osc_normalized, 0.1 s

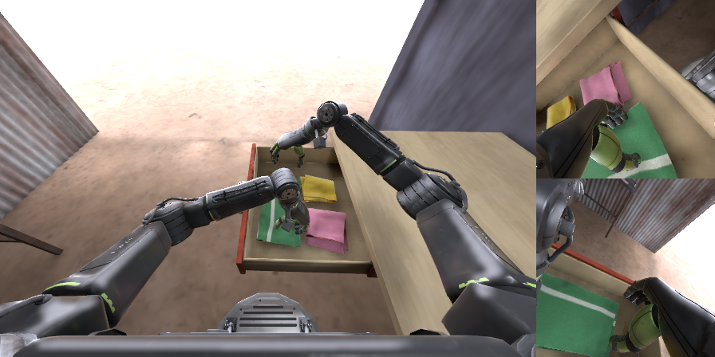R 565 -69 834, 0 0 -100, 27 96 0, 71, tips 15 4 124, 21 90 125, 4 90 125, -13 90 121, -27 92 108. L 377 -67 703, 1 36 -93, 3 93 36, 62, tips 15 -9 124, 21 -87 125, 4 -86 125, -12 -86 122, -27 -87 109. Base. Head 0 49. Camera 101 -1 1279, 66 0 -75, 0 -100 0

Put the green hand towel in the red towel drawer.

[0.000, -0.005, 0.012, 0.000, 0.000, 0.000, -0.47, 0.000, 0.000, 0.000, 0.000, 0.000, 0.000, 0.000, 0.000, 0.000, 0.000, 0.000, 0.000, 0.000, 0.000, 0.000, -0.001, 0.001, 0.023, 0.000, 0.000, 0.000, -0.35, 0.000, 0.000, 0.000, 0.000, 0.000, 0.000, 0.000, 0.000, 0.000, 0.000, 0.000, 0.000, 0.000, 0.000, 0.000, 0.000, 0.000, 0.000, 0.000, 0.000]
